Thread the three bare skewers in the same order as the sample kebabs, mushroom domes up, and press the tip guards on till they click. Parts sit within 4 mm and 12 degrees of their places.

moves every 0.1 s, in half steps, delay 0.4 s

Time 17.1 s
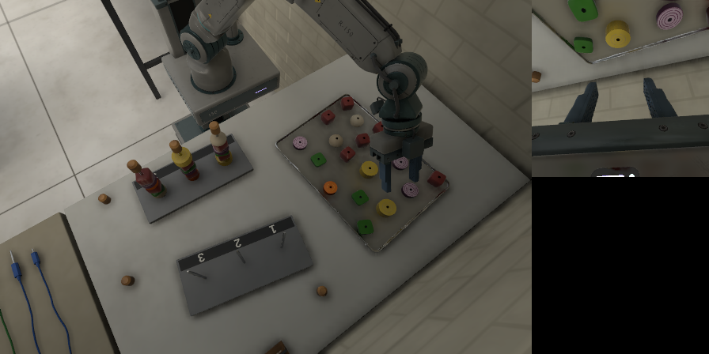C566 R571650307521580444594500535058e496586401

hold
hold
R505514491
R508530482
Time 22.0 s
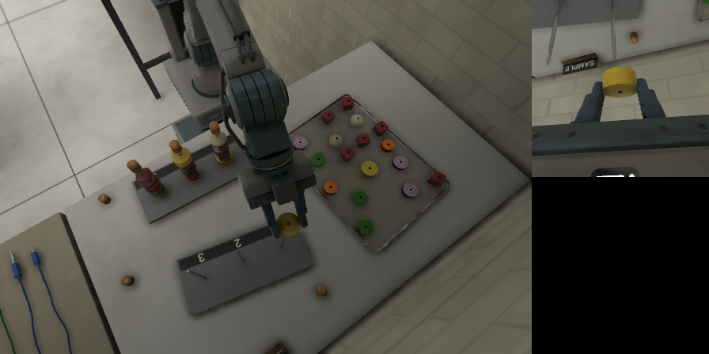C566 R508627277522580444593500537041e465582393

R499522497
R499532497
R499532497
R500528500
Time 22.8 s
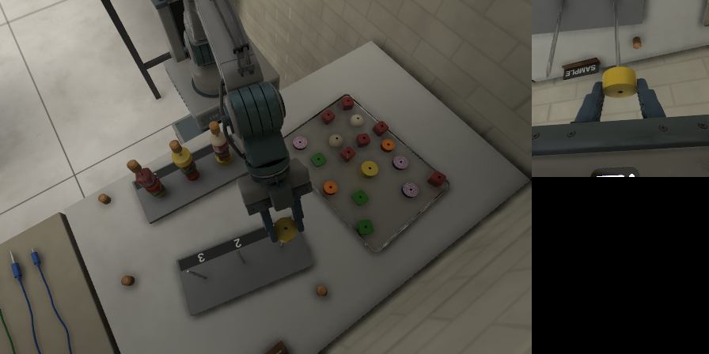C566 R507633277522580444593500536041e465583393

R499576502
R499584502
R500588500500500500497
R500588500500500500496
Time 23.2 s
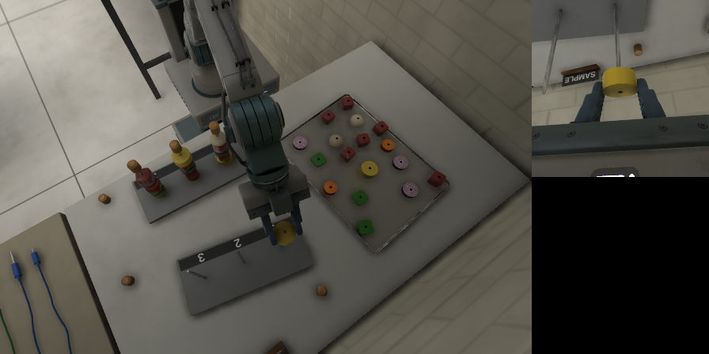C566 R507638276522580444593500536041e465583392

R500584500500500500509
R499570502500500500497
R500548500500500500496
R500526500500500500521
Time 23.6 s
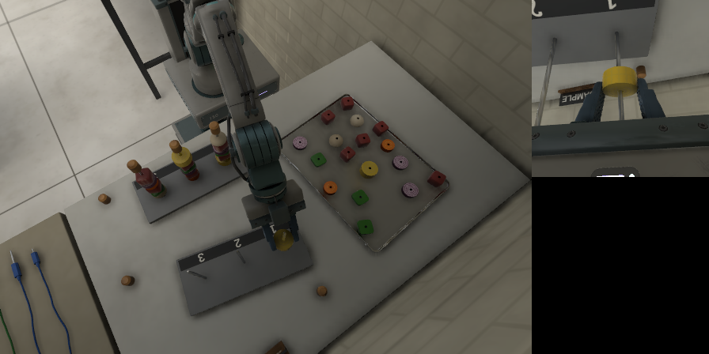C566 R507658277522580444593500536040e466585389

R500510500
hold
hold
hold
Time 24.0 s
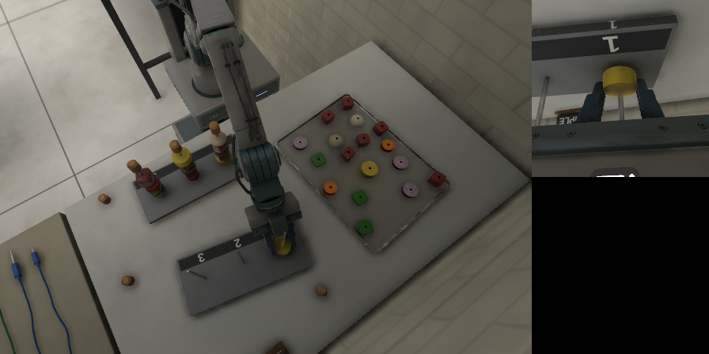C566 R507673277522580444593500537039e467588385

hold
R499484502
R499464502
R498436503
R501416503
R500404504
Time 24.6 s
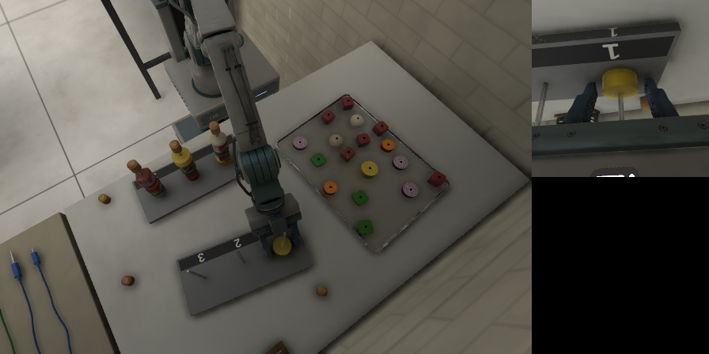C566 R507674277522580444593500537060e467588385

R498402503500500500485
R500400504
R502402508
R513406521500498500500
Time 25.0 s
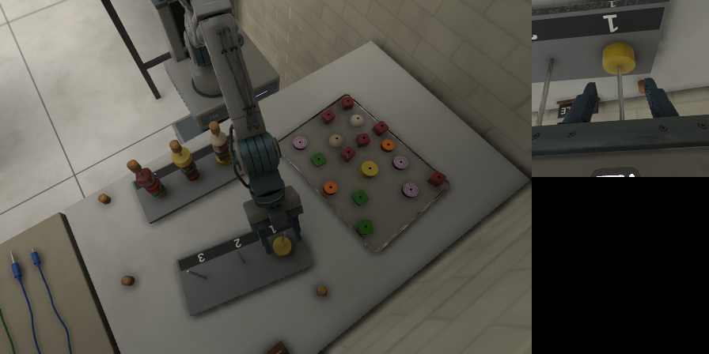C566 R507661277522580444593500537060e466585389

R525420537500494500500
R540452559500492500500
R550486574500492500500
R554514580500490500500
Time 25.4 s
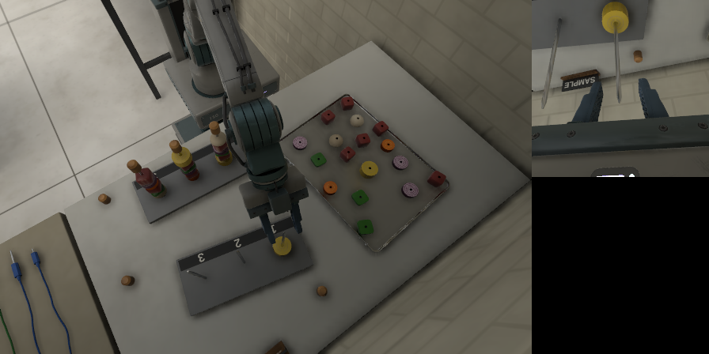C566 R507643278522580444593500536045e465582394

R552532579500488500500
R550544576502488501500
R550548574502488501500
R549550573500488500500
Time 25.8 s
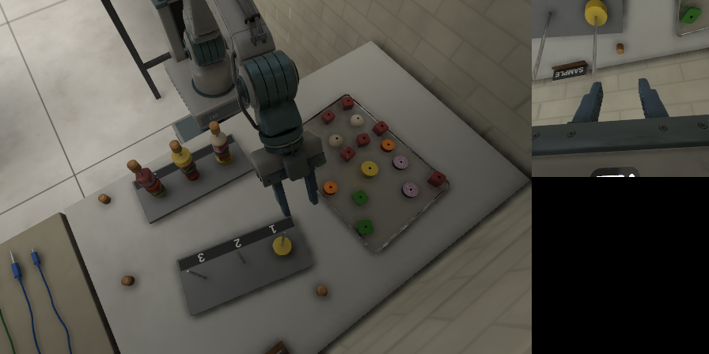C566 R514629288524580445591500540045e464578403

R546552574500488500500
R547552572501488498500
R547554572501488498500
R547552572502490501500
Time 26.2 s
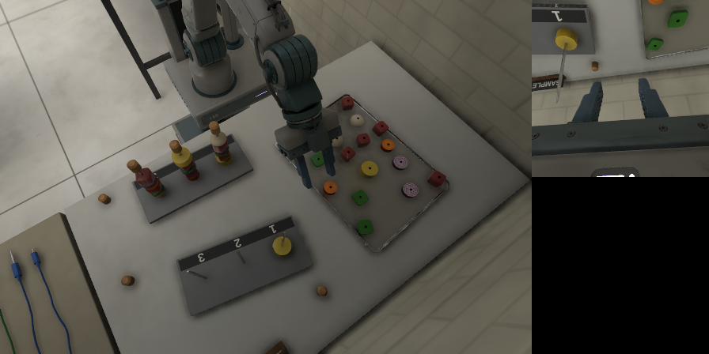C566 R527637307529580447587500549045e464575412

R549548573502490501500
R549544573500490500500
R546536569500492500500
R536524554
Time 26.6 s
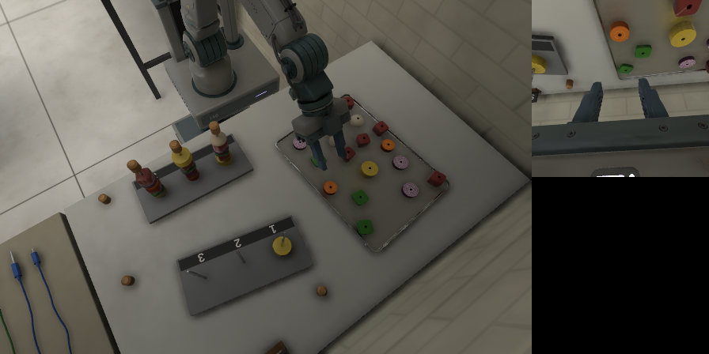C566 R537649322534580450583500556045e464574417

R523514536
R511504517
hold
R500500500
